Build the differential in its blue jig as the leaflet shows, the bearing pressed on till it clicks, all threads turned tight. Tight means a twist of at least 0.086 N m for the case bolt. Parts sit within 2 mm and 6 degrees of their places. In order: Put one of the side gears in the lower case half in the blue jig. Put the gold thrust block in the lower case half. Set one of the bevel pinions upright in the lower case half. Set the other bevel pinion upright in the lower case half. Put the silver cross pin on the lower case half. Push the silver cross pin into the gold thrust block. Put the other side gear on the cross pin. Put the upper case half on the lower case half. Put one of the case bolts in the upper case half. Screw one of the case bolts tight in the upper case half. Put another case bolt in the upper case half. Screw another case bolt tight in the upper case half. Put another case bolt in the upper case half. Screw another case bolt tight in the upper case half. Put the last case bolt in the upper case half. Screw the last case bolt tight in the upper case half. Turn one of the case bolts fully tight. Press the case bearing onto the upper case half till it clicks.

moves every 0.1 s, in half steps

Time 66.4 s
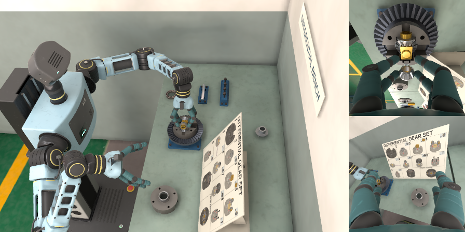C549 R457727395584548526509533406112t519434631i519566631m481566631r481434631e375759347 L490773479496595470599499486029t519523631i519477631m481476631r481524631e446741554

L496498501
Lm500517495
Lr500484495
hold
Lm500517494r500483495
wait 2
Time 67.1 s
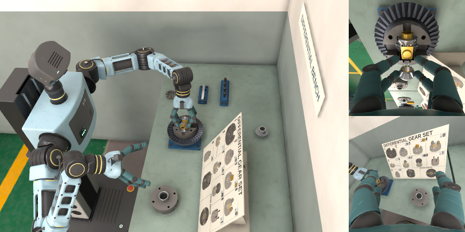C549 R457727395584548525509533406112t519434631i519566631m481566631r481434631e375759347 L489773479496595469599500486029t519523631i519477631m481476631r481524631e446741554

L498500500504500499500m500518494
L498500500508500499500r500482495
L498502498516500498500
L498504498522498497500r500482494
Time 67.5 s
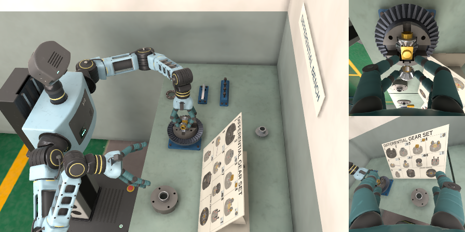C549 R457727395584548525509533406112t519434631i519566631m481566631r481434631e375759347 L489774479496597474599500486029t519523631i519477631m481476631r481524631e447741553

L498504498526498497500
L498504498526498497500r500481494
L498504498528500494500
L498504498526500495500m500519494
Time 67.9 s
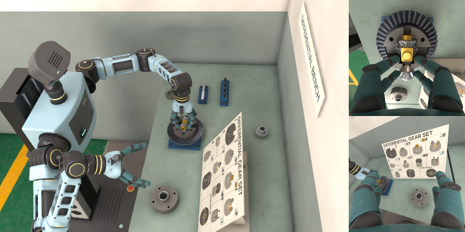C549 R457727395584548525509533406112t519434631i519566631m481566631r481434631e375759347 L489775478499599488599500487029t519523631i519477631m481476631r481524631e449738548

L498504498524500495500
L496502499520500497500r500480493
L496506501514500498500
L496510503
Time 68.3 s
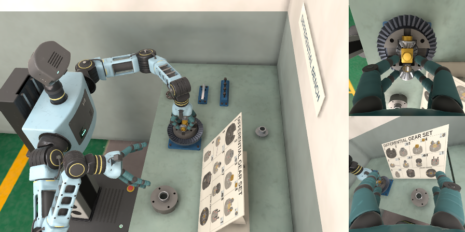C549 R457727395584548525509533406112t519434631i519566631m481566631r481434631e375759347 L489776478500600499599500487029t519523631i519477631m481476631r481524631e450736543

L499512506
L499514508496500501500r500479493
L499514508488500502500m500520493
L499512508482500502500
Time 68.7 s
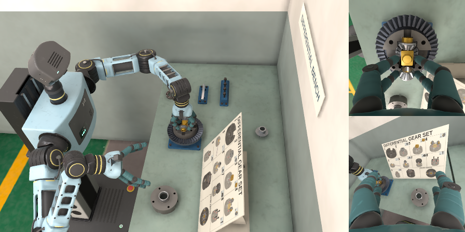C549 R457727395584548526509534406112t519434631i519566631m481566631r481434631e375759347 L489778479500600496599500487029t519523631i519477631m481476631r481524631e450738544

L499514508480500503500
L499516508480500503500
L499518508484500502500m500521493
L499518508488500502500r500478492
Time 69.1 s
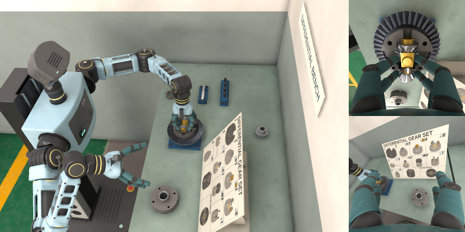C549 R456727395584548526509534406112t519434631i519566631m481566631r481434631e375759347 L489779479499599486599499487029t519523631i519477631m481476631r481524631e448740549

hold
hold
Lr500477492
Lm500522493
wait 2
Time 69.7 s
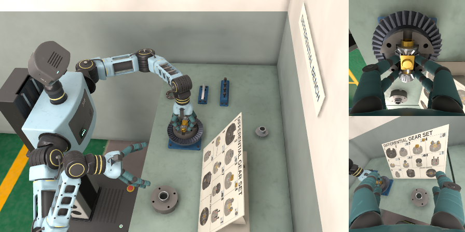C549 R457727395584548525509533406112t519434631i519566631m481566631r481434631e375759347 L489780480498599484599500487029t519523631i519477631m481476631r481524631e447741550

hold
L498494500m500523493r500476492
L498486498
L498474498r500476491
L497464496m500524492
L497464496
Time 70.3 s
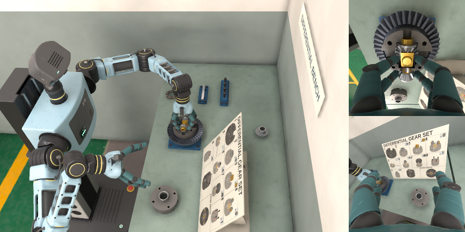C549 R457727395584548525509533406112t519434631i519566631m481566631r481434631e375759347 L489777479498599484599500487029t519523631i519477631m481475632r481523631e448740550

L497472496r500476491
L498482498m500525491
hold
hold
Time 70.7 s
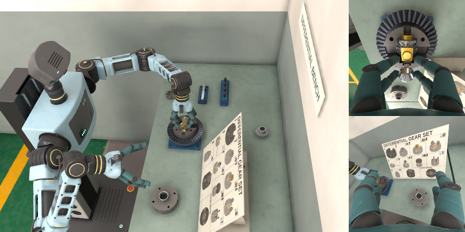C549 R457727395584548525509533406112t519434631i519566631m481566631r481434631e375759347 L489774478498599484599500487029t519523631i519477631m481475632r481523631e448739549

Lm500525490
L498498502m500526490
hold
Lr500475491
Lm500526489
Lr500475490
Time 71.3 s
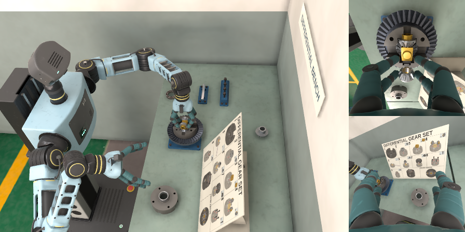C549 R457727395584548525509533406112t519434631i519566631m481566631r481434631e375759347 L489774479498599484599500487029t519523631i519477631m481476631r481524631e448738549

Lm500527489
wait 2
L498498500504500499500m500527489r500474490
L498496500510500499500
L497494496522500497500
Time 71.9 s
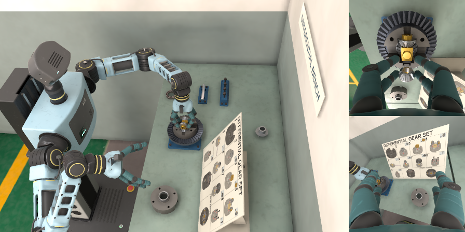C549 R457727395584548525509533406112t519434631i519566631m481566631r481434631e375759347 L489774479499599487599500487029t519523631i519477631m481476631r481524631e448738548

L497492494532500496500m500527488
L495490493542500495500r500474489e516456435
L495490491548500494500m500528488e511438430
L495488491552500493500r500473489e507426418
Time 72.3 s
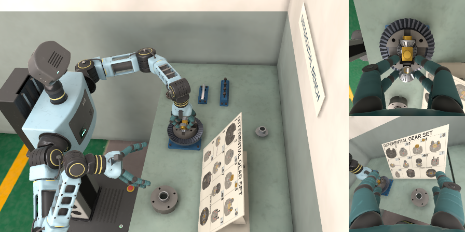C549 R457727395584548525509533406112t519434631i519566631m481566631r481434631e375759347 L489773477501600509599500487029t519523631i519477631m481476631r481524631e451732540

L497488490551500491500e501426415
L497488492551500491500e496432408
L497488492551500491500m500528488e489438403
L497490492554500493500e482450395
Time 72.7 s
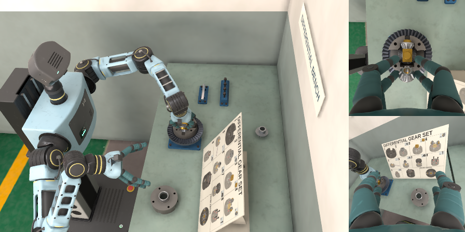C549 R457727395584548525509533406112t519434631i519566631m481566631r481434631e375759347 L489771476505593537599500487029t519523631i519477631m481476631r481524631e450721526

L497490492552500493500e476456392
L497490492551500491500r500472488e474474394
L497490492547500492500e471486401
L497490494541500493500m500529488e475500415
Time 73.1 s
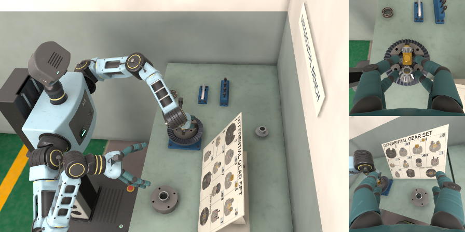C549 R457727395584548525509533406112t519434631i519566631m481566631r481434631e375759347 L489770475508579561599500487029t519523631i519477631m481476631r481524631e446716510

L497492496533500494500r500471488
L498494498524502495500
L498496498516502498500
L498498500510500499500
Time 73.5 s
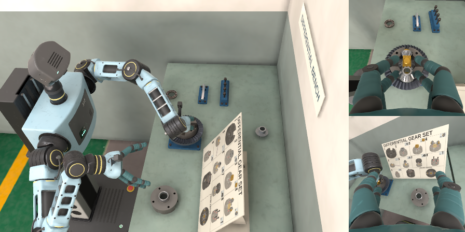C549 R457727395584548525509533406112t519434631i519566631m481566631r481434631e375759347 L489769475510570571599500487029t519523631i519477631m481476631r481524631e444717501

Lm500529487
Lr500471487
Lm500530487r500470487
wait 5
L497498504r500469486
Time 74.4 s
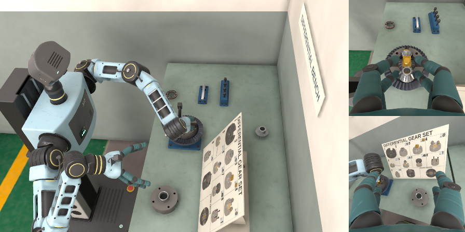C549 R457727395584548526509534406112t519434631i519566631m481566631r481434631e375759347 L489769475510569572599500487029t519523631i519477631m481476631r481524631e443718500

hold
Lm500531487
hold
hold
L498506500504502499500
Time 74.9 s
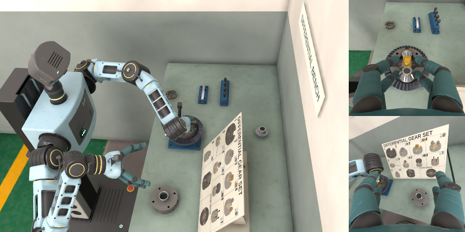C549 R457727395584548526509533406112t519434631i519566631m481566631r481434631e375759347 L489769475510569572599500487029t519523631i519477631m481476631r481524631e443717500

L498512498508502499500
L496518499512502498500r500468486
L496520499514500498500m500531486e487520465
L496520501512500498500r500468485
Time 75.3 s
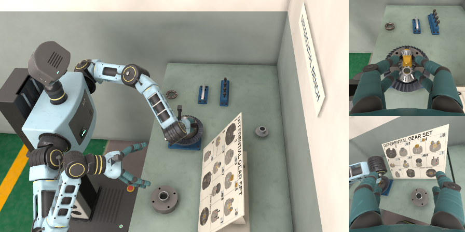C549 R457727395584548525509533406112t519434631i519566631m481566631r481434631e375759347 L489771475510565575599500486029t519523631i519477631m481476631r481524631e443720497

L498518502m500532486
L499514504500502498500
L499514508496502499500
L499512510488500500500
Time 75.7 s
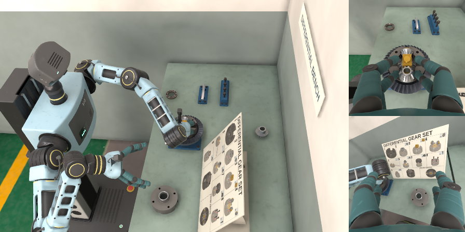C549 R457727395584548525509533406112t519434631i519566631m481566631r481434631e375759347 L489774475511563577599500486029t519523631i519477631m481476631r481524631e442721496

L500510512482500502500r500467485
L497508510480500503500
L497508510480500503500
L497506506484500502500m500533486
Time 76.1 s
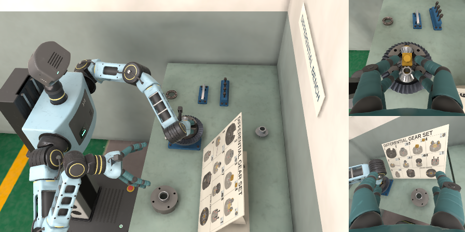C549 R457727395584548526509534406112t519434631i519566631m481566631r481434631e375759347 L489776476511570571599499486029t519523631i519477631m481476631r481524631e444719501

L499506506488500502500r500467484
L499504504
hold
Lr500466484
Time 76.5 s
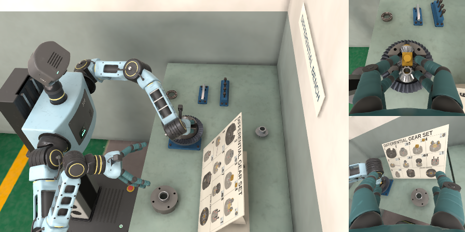C549 R456727395584548526509534406112t519434631i519566631m481566631r481434631e375759347 L489777476510573567599499486029t519523631i519477631m481476631r481524631e445718503

L498504502498500500500m500533485
hold
hold
hold
Lt500510500i500490500m500524490r500475488
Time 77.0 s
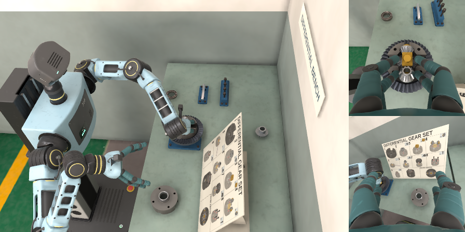C549 R456727395584548526509533406112t519434631i519566631m481566631r481434631e375759347 L489777476510574567599500486029t519523631i519477631m481476631r481524631e445718504

Lm500522490r500477489
Lm500521491r500478489
Lm500519492r500479491
Lm500518493r500481492
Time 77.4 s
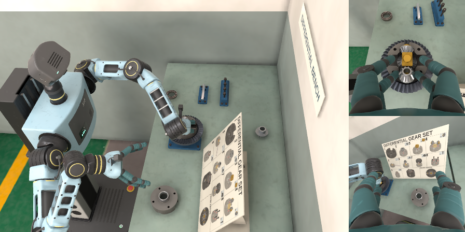C549 R457727395584548525509533406112t519434631i519566631m481566631r481434631e375759347 L489777477510574567599500486048t519533631i519468631m481476630r481524630e445718504

Lm500516494r500482493
Lm500515495r500484494
Lm500513495r500485494
Lm500512496r500487495
Lm500510497r500488496
Lm500509498r500490497
Lm500507498r500491498
Lm500506499r500493499
Lm500504500r500494499
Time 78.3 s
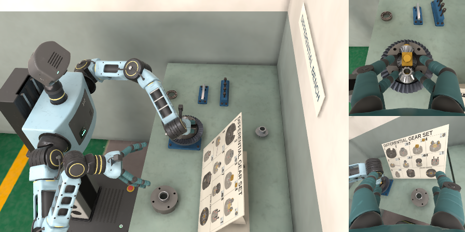C549 R457727395584548525509533406112t519434631i519566631m481566631r481434631e375759347 L489777477510574567599500486049t519533631i519468631m481476629r481525629e445718504

Lm500502500r500495500
Lm500501500r500496500
Lm500499501r500497500
Lm500498501r500499500
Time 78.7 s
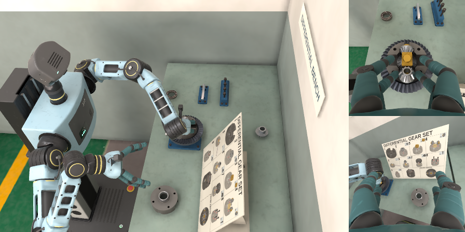C549 R457727395584548525509533406112t519434631i519566631m481566631r481434631e375759347 L489777476510574567599500486049t519533631i519468631m481475630r481526630e445718504

Lm500496501r500500501
Lm500495501r500501501
Lm500493501r500502501
Lm500492501r500504501
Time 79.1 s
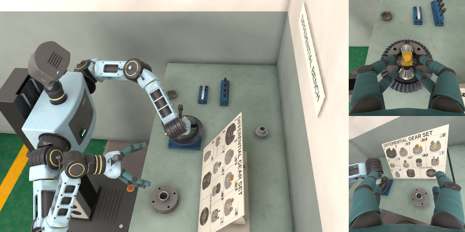C549 R456727395584548525509533406112t519434631i519566631m481566631r481434631e375759347 L489777476510574566599499486049t519533631i519468631m481471631r481527631e445717504

Lr500505501
Lm500497500r500506500
L498500502r500507500
L498494500r500508500
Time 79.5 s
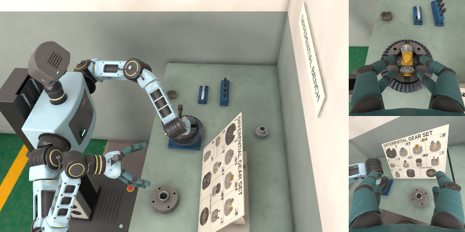C549 R457727395584548525509533406112t519434631i519566631m481566631r481434631e375759347 L489777476510574566599499486049t519533631i519468631m481468631r481531631e445717504

L498492498r500505500
Lr500501500
hold
hold
L498498502t500494500i500505500m500506500r500494500
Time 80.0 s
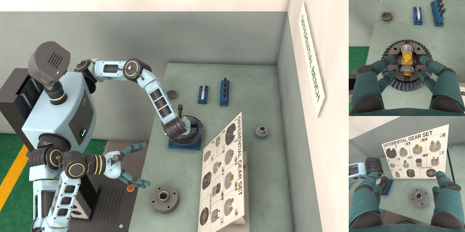C549 R457727395584548525509533406112t519434631i519566631m481566631r481434631e375759347 L489776476510574567599500486049t519533631i519468631m481467631r481534631e445717503

Lt500490500m500510500r500489500
Lt500495500i500505500m500505500
L498498502500502498500t500495500i500505500m500505500r500495500
Lt500499500i500503500m500501500r500499500
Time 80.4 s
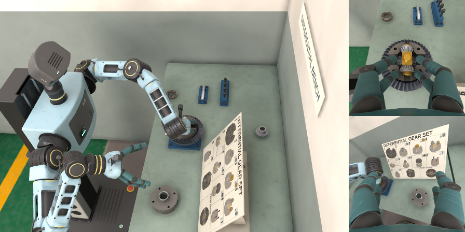C549 R457727395584548525509533406112t519434631i519566631m481566631r481434631e375759347 L489776476510574567599499486037t519526631i519473631m481474631r481524631e445717503

Lt500494499i500509498m500509498r500493498
Lt500498500i500503500m500503500r500498500
Lt500492498i500512497m500512497r500488497
Lt500501501i500499501m500499501r500502501
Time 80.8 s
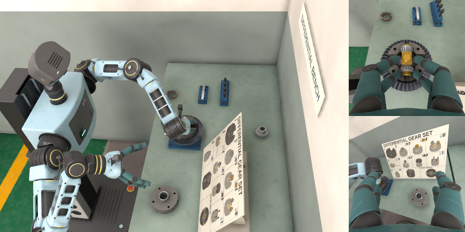C549 R457727395584548526509533406112t519434631i519566631m481566631r481434631e375759347 L489776476511574566599499485026t519521631i519479631m481480630r481520630e445717504

hold
Lt500504501
Lr500503501
Li500499500m500498500
hold
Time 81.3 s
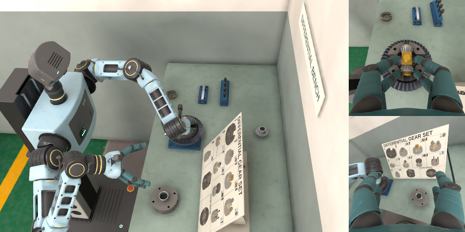C549 R457727395584548525509533406112t519434631i519566631m481566631r481434631e375759347 L489776476511574566599499485029t519523631i519477631m481477631r481523631e445717504

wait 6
L496490503
L499476506498500500500t500499500i500502500m500501500r500498500
L503460522490500501500i500501500r500499500
L512450545480500503500
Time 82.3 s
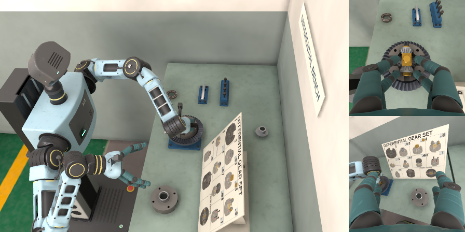C549 R457727395584548526509534406112t519434631i519566631m481566631r481434631e375759347 L489773476511575566599499485028t519522631i519478631m481477631r481522631e445715505

L523456584471500506500
L534468619465498507500
L543486644461498507500
L547500655461498507500
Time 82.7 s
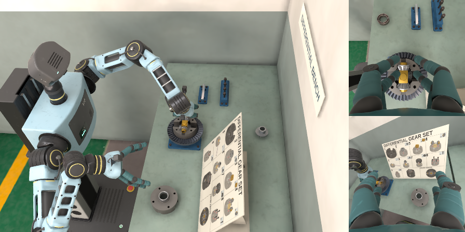C549 R457727395584548526510534406112t519434631i519566631m481566631r481434631e375759347 L494768491508585552599499485027t519522631i519478631m481478631r481522631e446709526

L547510659460500505500
L545518661462500505500
L545524661464500505500
L545532661464500505500
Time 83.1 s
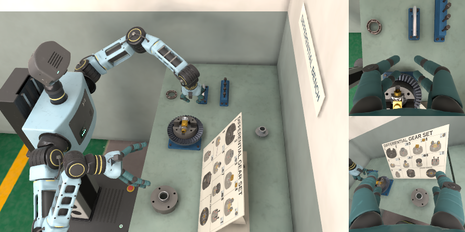C549 R457727395584548526510534406112t519434631i519566631m481566631r481434631e375759347 L502770516505595532599500485027t519522631i519478631m481478631r481522631e443711550

L547538659466500504500
L545546656466500504500e473544574
L543552646468500504500e482542551
L537556632472500504500
